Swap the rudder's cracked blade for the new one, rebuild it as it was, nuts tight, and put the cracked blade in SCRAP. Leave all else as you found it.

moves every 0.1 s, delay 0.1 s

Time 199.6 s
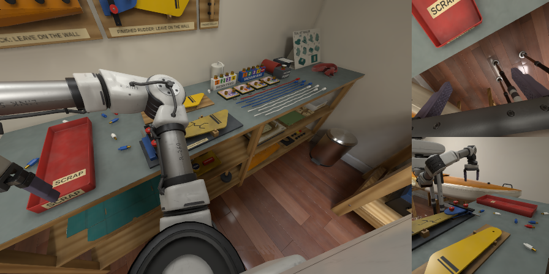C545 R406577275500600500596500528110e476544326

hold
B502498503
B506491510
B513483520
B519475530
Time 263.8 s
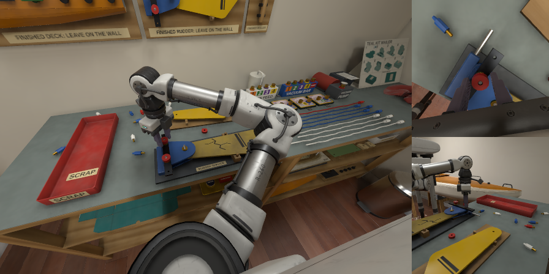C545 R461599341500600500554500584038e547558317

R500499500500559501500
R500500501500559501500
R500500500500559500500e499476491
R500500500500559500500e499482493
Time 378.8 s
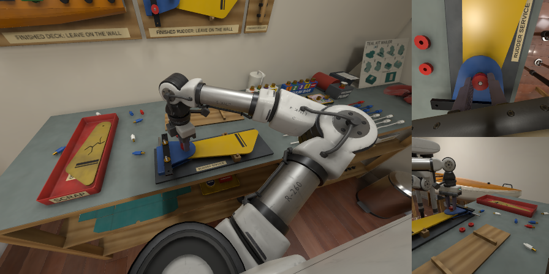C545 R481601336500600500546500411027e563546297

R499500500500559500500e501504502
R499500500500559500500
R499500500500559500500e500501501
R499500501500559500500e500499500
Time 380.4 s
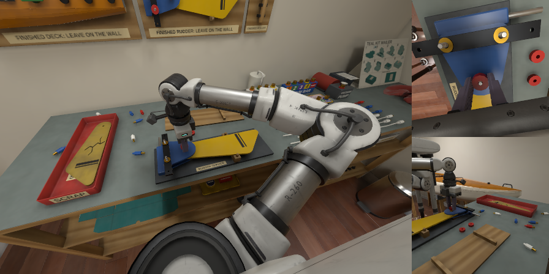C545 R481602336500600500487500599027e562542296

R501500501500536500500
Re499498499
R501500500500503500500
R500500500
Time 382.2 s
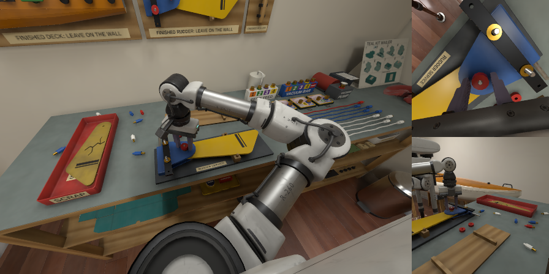C545 R481602336500600500401500516038e564557301

R500500500500440500500
R500500500500440500500e501499499
R500500500500441500500e501502500
R500500500500441500500e500495498
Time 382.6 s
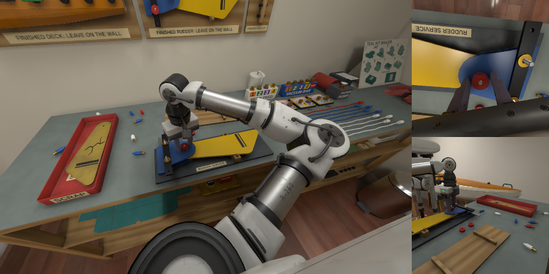C545 R481602336500600500431500428038e564557301

R500500500500441500500e500500500
R500500500500441500500e501499499
R500500500500441500500e500502501
R500500500500441500500e500503501
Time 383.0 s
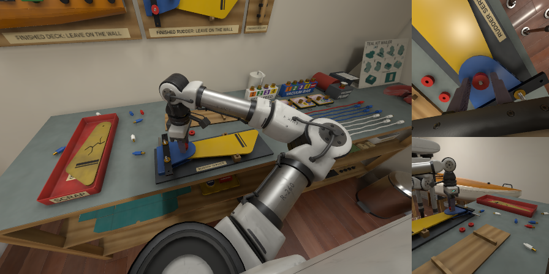C545 R481601336500600500498500400038e564557301

R500500500500441500500e500500500
R500501500500440500500e500500500
R500500500500440500500e500497499
R500500500500445500462
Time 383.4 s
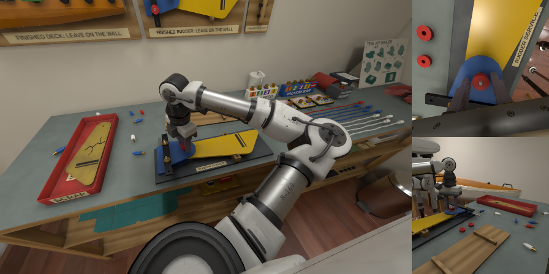C545 R481602336500600500581500442038e564557301

R500500500500464500500
R500500500500485500500
hold
hold
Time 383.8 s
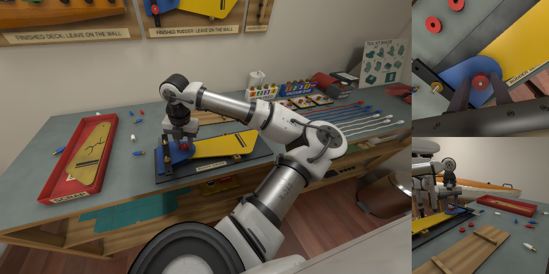C545 R481602336500600500598500481038e564559302

hold
hold
hold
R500500500500524500500
R500500500500547500500e500479492
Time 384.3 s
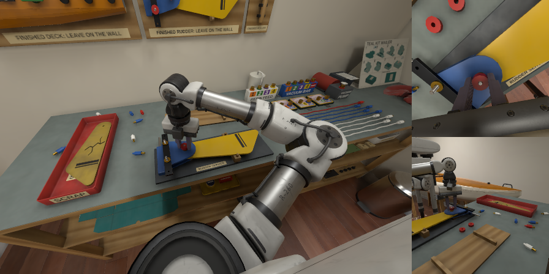C545 R481602336500600500598500478027e564558302

R500500500500558500500
R500500500500559500500
R500500500500559500500
R500500500500559500500e498485494
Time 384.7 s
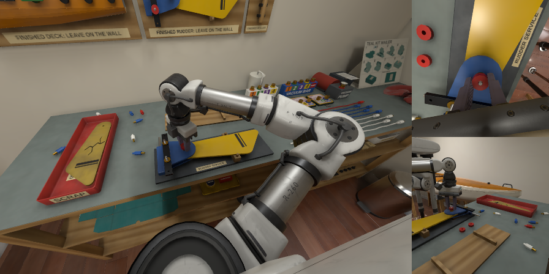C545 R481601336500600500559500419027e564550299

R500500500500559500500e499493497
R500500500500560500500e499502502
R500500500500560500500e500499500
R500500501500559500500e500501501
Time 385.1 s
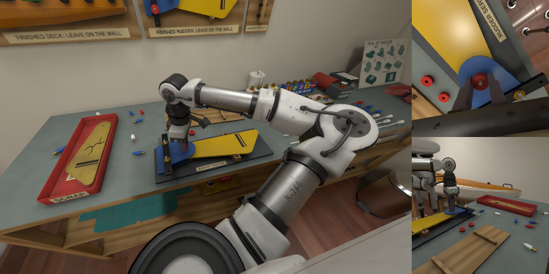C545 R481602336500600500467500406027e563546297

R500500501500559500500e500499500
R500500501500559500500e500503502
R500500501500560500500e500498499
R500500501500560500500e500501500
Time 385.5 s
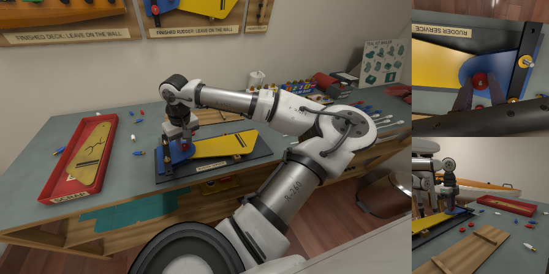C545 R481602336500600500412500453027e563547297

R500500501500559500500e499497499
R500500501500559500500e500501501
R500500501500560500500e500502501
R500500501500560500500e500502501
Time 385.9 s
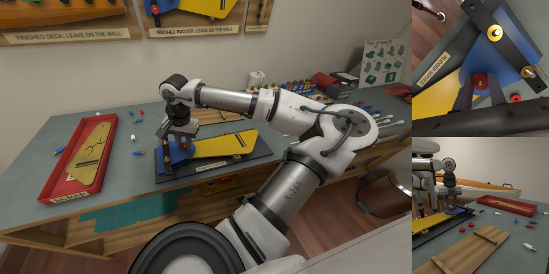C545 R481602336500600500407500536027e563546297

R500500501500559500500e500500500
R500500501500559500500e500499500
R500500501500559500500
R500500501500556500511e496480492
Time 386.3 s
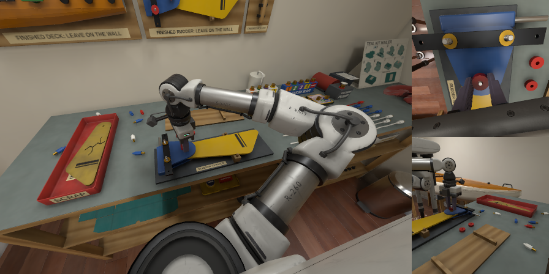C545 R481602336500600500476500597027e563545297

R500500501500536500500
R500500500500515500500
hold
R501500500
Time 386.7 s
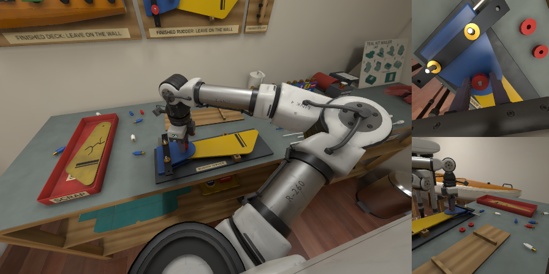C545 R481602336500600500519500598038e562541295

hold
hold
hold
hold
R500500500500476500500
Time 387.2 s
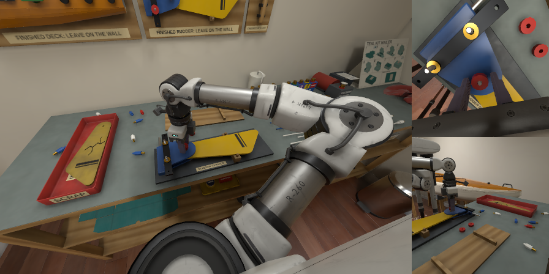C545 R481602336500600500519500598038e562541295

R500500500500453500500e504523510
R500500500500442500500
R499500500500441500500
R499500500500441500500
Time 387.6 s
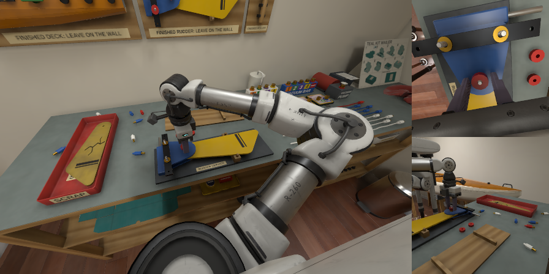C545 R481602336500600500456500590038e563548298

R500500500500441500500e501526510
R501501500500441500500
R500501500501440500500e500506502
R500500500501441500500e500498499
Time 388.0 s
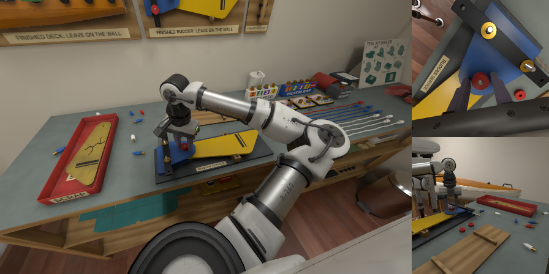C545 R481602336500600500401500515038e564558301

R500499500500441500500e500494498
R500500500500441500500
R500500500500441500500e500497499
R500500500500441500500
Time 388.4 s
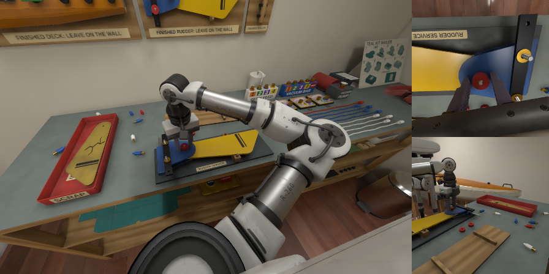C545 R481602336500600500417500444038e564558301

R500500500500441500500e499498500
R500501500500440500500e500500500
R500500500500440500500e500495498
R500500500500441500500e501499499
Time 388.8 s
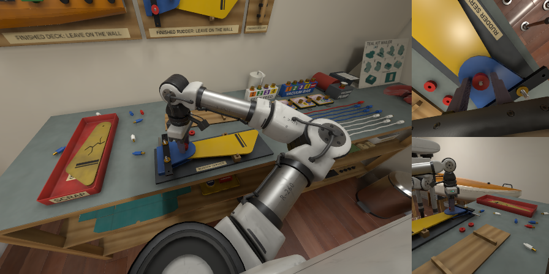C545 R481602336500600500488500401038e564557302

R500500500500441500500e500502501
R500500500500441500500e500500500
R500500500500441500500
R500500500500441500500e501499499
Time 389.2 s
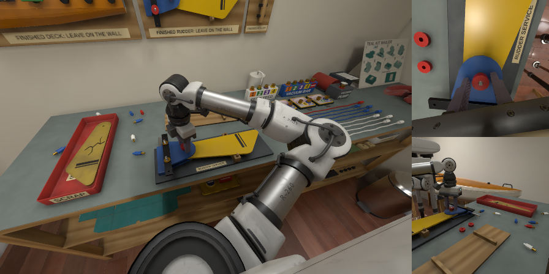C545 R481602336500600500567500425038e564557302

R500500500500444500462e500499500
R500500500500464500500
R500500500500485500500
hold
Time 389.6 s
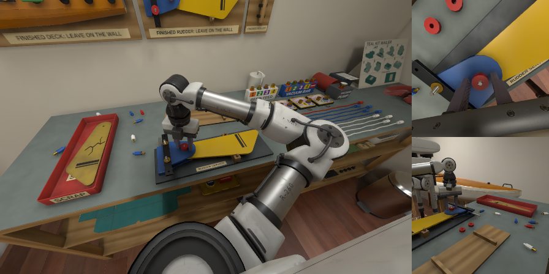C545 R481602336500600500598500481038e564559302

hold
hold
hold
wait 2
R500500500500522500500
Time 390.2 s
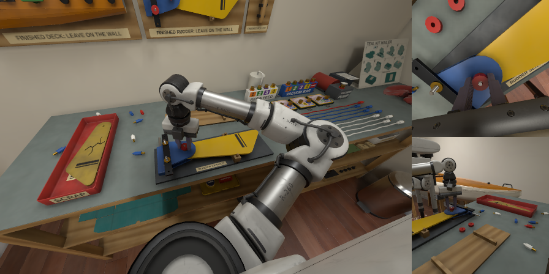C545 R481602336500600500598500481027e564559302

R500500500500545500500
R500500500500555500500
R500500500500555500500
R500500500500556500500
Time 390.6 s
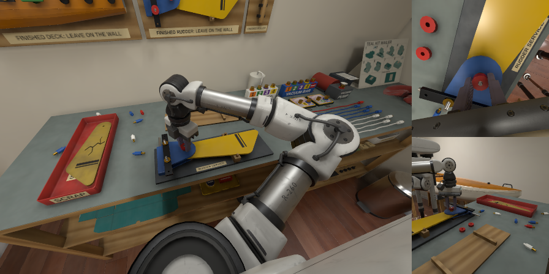C545 R481602336500600500562500422027e564551299

R500500500500556500500
R500500500500556500500e499491496
R499500500500556500500e499497499
R499500500500556500500e500502501
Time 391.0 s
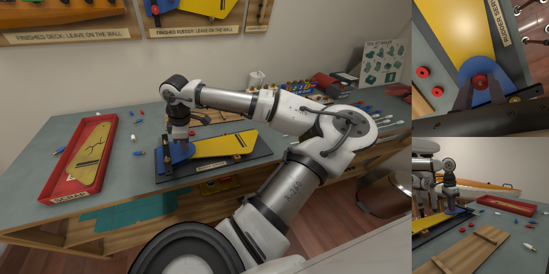C545 R481602336500600500496500400027e563546297

R499500500500556500500e500499500
R499500501500556500500e501502501
R500500501500556500500e499498500
R500500501500556500500e500501501
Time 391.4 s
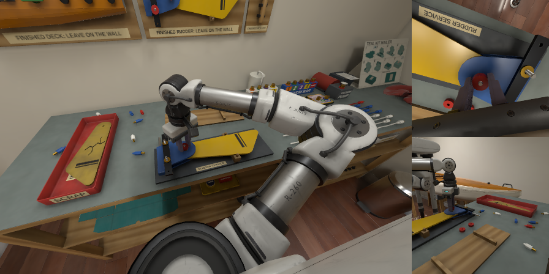C545 R481602336500600500419500441027e563546297

R500500501500556500500e500498499
R500500501500556500500e500502501
R500500501500556500500e499499500
R500500501500556500500e500502501
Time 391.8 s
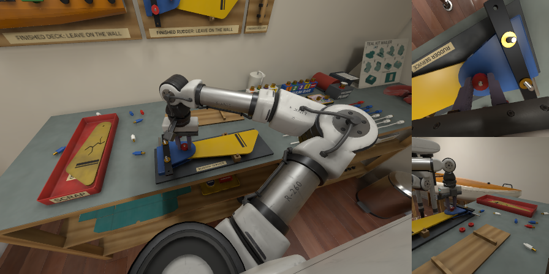C545 R481602336500600500400500508027e563546297

R500500501500556500500e499499500
R500500501500556500500e500502501
R500500501500556500500e500498499
R500500501500556500500e500501501
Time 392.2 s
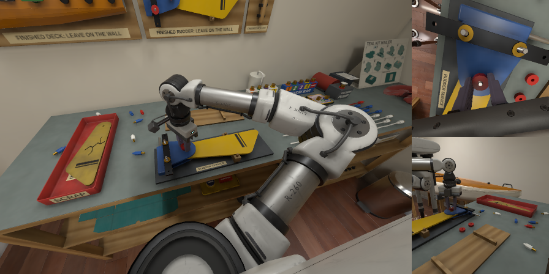C545 R481602336500600500436500577027e563546297

R501500501500553500500e499495498
R501500501500535500500
hold
hold
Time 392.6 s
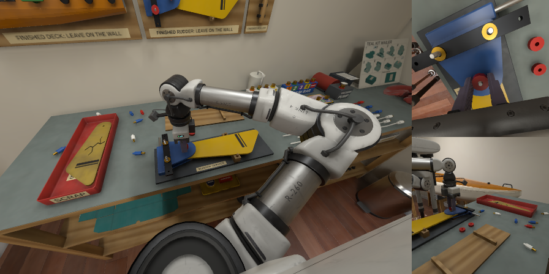C545 R481602336500600500489500599027e563545297

hold
R500500500500502499517
hold
R501500501500502500500
hold
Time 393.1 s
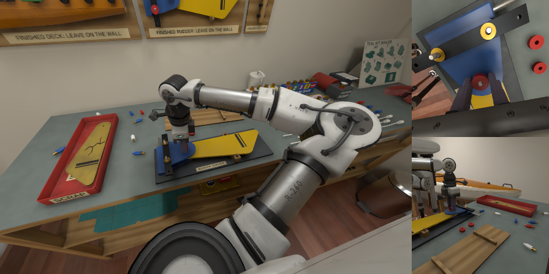C545 R481602336500600500491500600044e563544296

R500500500
hold
R500496499
R500488500
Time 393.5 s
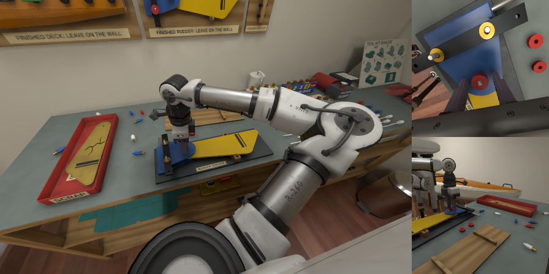C545 R481602336500600500492500600044e563544296

R498481504500494500500
R495477512500483500500
R491479525500473500500
R486487539500468500500e479512530
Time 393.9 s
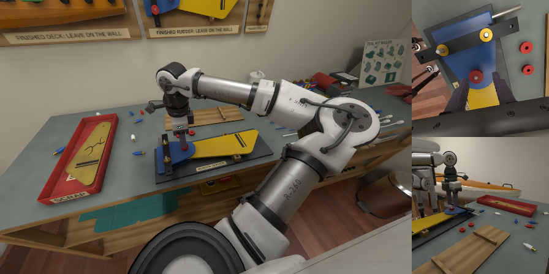C545 R479593341500600500470500596044e559543300

R482496547500466500500e473517536
R481503550500465500500
R483513546501462500500
R487529537501459500500
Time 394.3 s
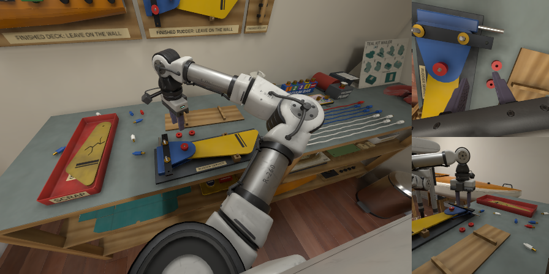C545 R472594361500600499427500568044e548550314

R492538524501463500500
R496538511501471500500
R499528503501482500500
R500514500501492500500
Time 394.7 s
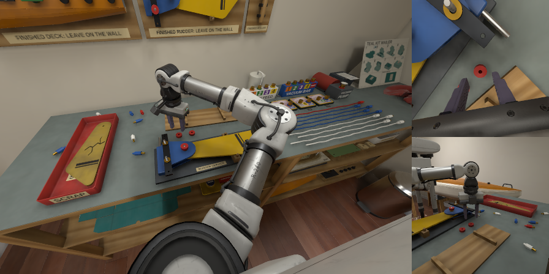C545 R469608367500600500405500532044e545560319

hold
hold
hold
R500508500
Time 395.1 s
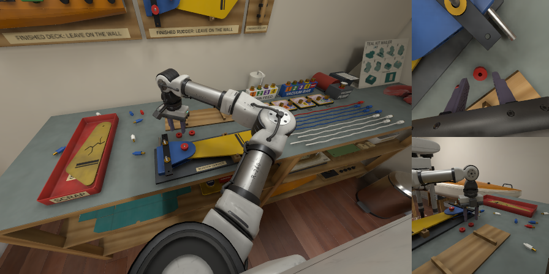C545 R469609367500600500405500530044e546560319

R500517500500501500500
R501521500
R500517500
R500510500
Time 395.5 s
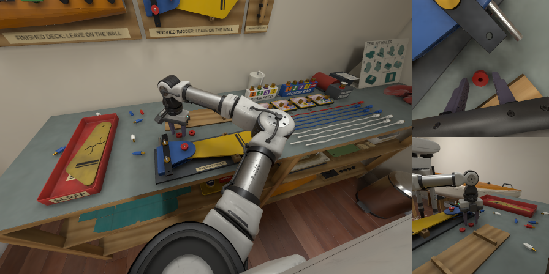C545 R470615367500600500405500531044e546563319

hold
hold
R500500500500500500460
R500500500500500500460
R500500500500500500460
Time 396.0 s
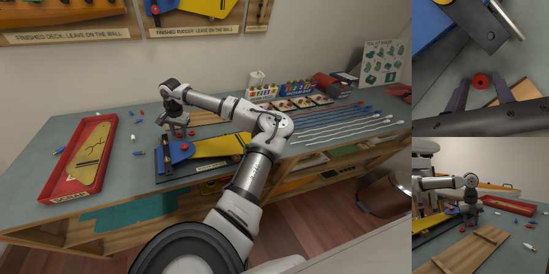C545 R470617367500600500405500531044e547564319

hold
R500499500500500500470
hold
hold
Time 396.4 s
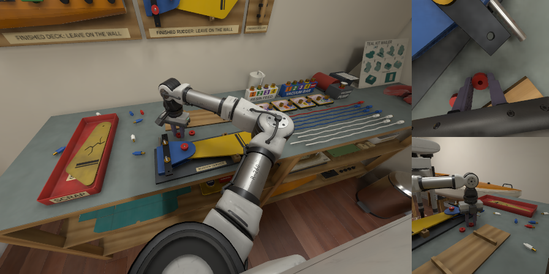C545 R470617367500600500405500531027e547564319

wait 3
R500498500
R500494500500497500500
R500487500500481500500
R500482500500464500500
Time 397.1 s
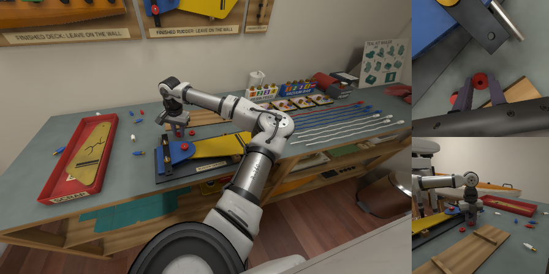C545 R470615367500600500404500527027e547563319

R500479500500453500500e497500502
R500478500500449500500
R500478500500448500500
R500477500500448500500e497482498
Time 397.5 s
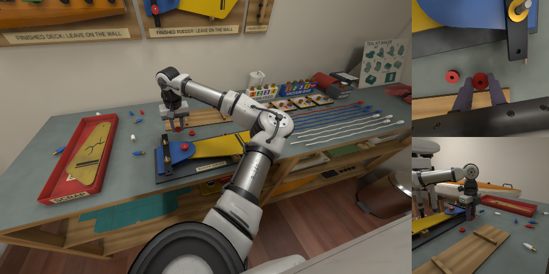C545 R470606367500600500408500461027e546563319

R500478499500448500500e496481498
R500478499500448500500e497478496
R499480498500448500500e497484497
R499481496500448500500
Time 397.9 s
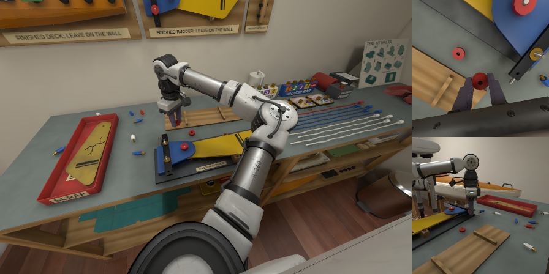C545 R470597367500600500460500408027e545556318

R498484494500448500500e499493498
R497486492500448500500e499489497
R497487490500448500500e500494498
R497489488500448500500e500499500
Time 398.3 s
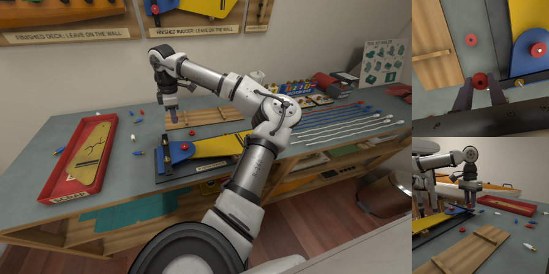C545 R469590364500600500533500406027e544551317

R496492486500448500500e501494497
R495494484500448500500e500495498
R494495482500448500500e501500499
R493497481499447500500e501496498
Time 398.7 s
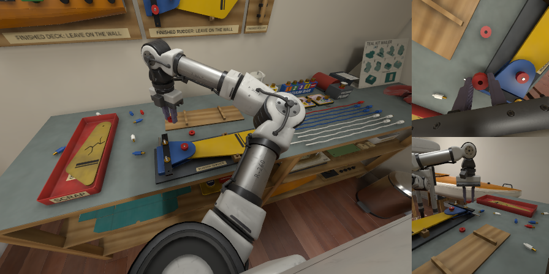C545 R466586357500600500593500462027e545550316

R493498479499447500500e501499499
R493498479500448500500e502498498
R493499479500448500500e502498498
R494498479500449500500e501502500
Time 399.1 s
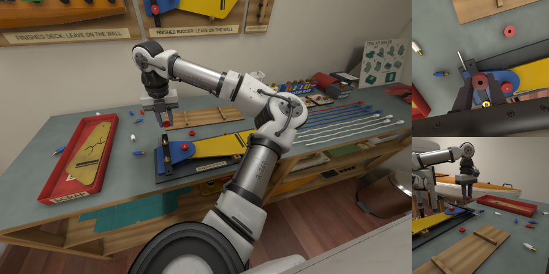C545 R464586350500600500596500528027e545549315

R494498480500452500500
R495499483500458500500
R496500490500474500500
R499500496500490500500
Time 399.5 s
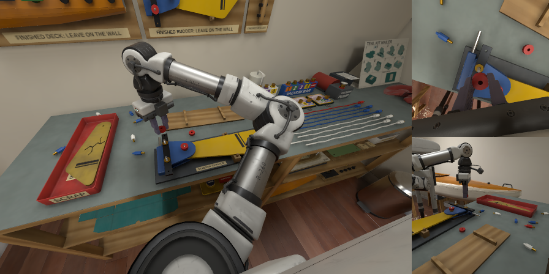C545 R461585341500600500558500581027e545553317

hold
hold
R500509500500494500500
R500517500500488500500e503503499
